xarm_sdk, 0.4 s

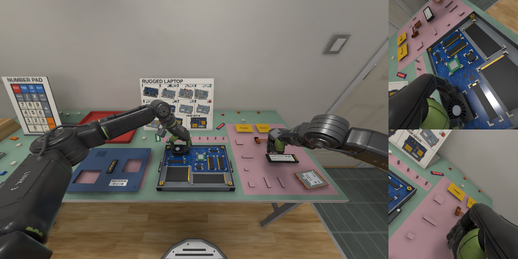R 430 -302 913, -3 -1 -100, 100 -1 -3, 0, tips 21 44 80, 17 48 125, 6 44 75, -10 40 66, -22 39 59. L 511 75 834, -2 25 -97, -7 97 25, 40, tips 15 -21 124, 23 -75 125, 6 -76 125, -10 -43 56, -22 -42 51. Base. Head 0 42. Camera 106 -2 1322, 74 0 -67, 0 -100 0
right.set_servo_cartesian([430.2, -302.0, 913.0, -178.1, 0.7, 89.5])
right.set_gripper_position(0)
right.move_thumb(21.3, 44.3, 80.5)
right.move_index(17.4, 48.3, 124.7)
right.move_middle(5.9, 43.8, 74.7)
right.move_ring(-10.3, 40.4, 66.0)
right.move_little(-22.2, 38.9, 59.4)
left.set_servo_cartesian([510.9, 75.3, 834.2, 165.4, 0.0, -176.1])
left.set_gripper_position(353)
left.move_thumb(14.5, -21.0, 124.5)
left.move_index(23.5, -75.3, 125.3)
left.move_middle(5.8, -76.5, 125.2)
left.move_ring(-9.9, -42.9, 56.2)
left.move_little(-21.8, -41.6, 50.8)
base.move(0.0, 0.0, 0.0)
head.move(0.0, 42.1)

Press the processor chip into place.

right.set_servo_cartesian([430.3, -301.8, 912.8, -178.1, 0.7, 89.5])
right.move_thumb(21.4, 44.5, 80.9)
right.move_index(17.1, 48.6, 125.0)
right.move_middle(5.9, 43.8, 74.6)
right.move_ring(-10.3, 40.4, 65.9)
right.move_little(-22.1, 38.9, 59.4)
left.set_servo_cartesian([510.7, 73.8, 831.1, 165.4, 0.0, -176.0])
left.set_gripper_position(219)
left.move_thumb(21.4, -65.6, 104.7)
left.move_index(20.8, -54.0, 119.4)
left.move_middle(5.3, -58.0, 119.9)
left.move_ring(-10.0, -43.2, 56.1)
left.move_little(-21.5, -41.6, 50.7)
